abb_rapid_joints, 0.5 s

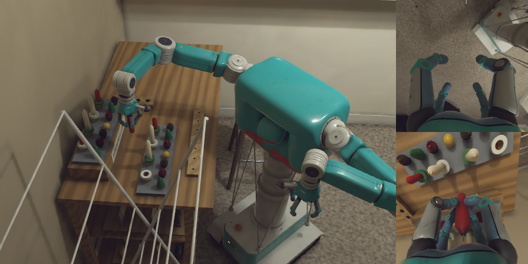R joints 95 70 -76 79 103 -96 47, 536 -368 968, 0 0 -100, 96 -29 0, 16, tips 0 -14 122, 14 0 122, 0 15 122, -15 0 122. L joints 57 91 -26 135 -68 102 -27, 306 337 964, 0 1 -100, 0 -100 -1, 70, tips 0 42 123, 41 0 123, 0 -41 123, -42 0 123. Torso joints 335. Base. Camera 1087 751 2100, -45 -56 -70, -78 63 0
T_ROB_R: MoveAbsJ [94.7,69.7,-76.0,79.5,102.8,-95.8,47.2], vmax, fine, tool0;
T_ROB_R: g_MoveTo 15.7;
T_ROB_R: Set_thumb [0.0,-14.4,122.1];
T_ROB_R: Set_index [14.3,0.0,122.1];
T_ROB_R: Set_middle [0.0,14.8,121.8];
T_ROB_R: Set_ring [-14.7,0.0,122.1];
T_ROB_L: MoveAbsJ [56.9,91.1,-25.6,134.8,-67.6,102.1,-27.2], vmax, fine, tool0;
T_ROB_L: g_MoveTo 69.8;
T_ROB_L: Set_thumb [0.0,41.7,123.4];
T_ROB_L: Set_index [41.5,0.0,123.1];
T_ROB_L: Set_middle [0.0,-41.5,123.1];
T_ROB_L: Set_ring [-41.5,0.0,123.1];
Set_torso [334.8];
Set_base [0.0,0.0,0.0];

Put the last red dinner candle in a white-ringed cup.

T_ROB_R: MoveAbsJ [95.7,50.6,-77.3,70.5,100.1,-91.9,54.2], vmax, fine, tool0;
T_ROB_R: g_MoveTo 0.9;
T_ROB_R: Set_thumb [0.0,-1.8,115.1];
T_ROB_R: Set_index [-4.7,0.0,111.1];
T_ROB_R: Set_middle [0.0,-3.8,111.3];
T_ROB_R: Set_ring [4.8,0.0,111.1];
T_ROB_L: MoveAbsJ [57.1,91.0,-25.6,134.8,-67.5,102.3,-27.1], vmax, fine, tool0;
T_ROB_L: g_MoveTo 70.3;
T_ROB_L: Set_thumb [0.0,42.1,123.6];
T_ROB_L: Set_index [42.0,0.0,123.1];
T_ROB_L: Set_middle [0.0,-42.0,123.1];
T_ROB_L: Set_ring [-42.0,0.0,123.1];
Set_torso [333.8];
Set_base [-0.2,0.0,0.0];
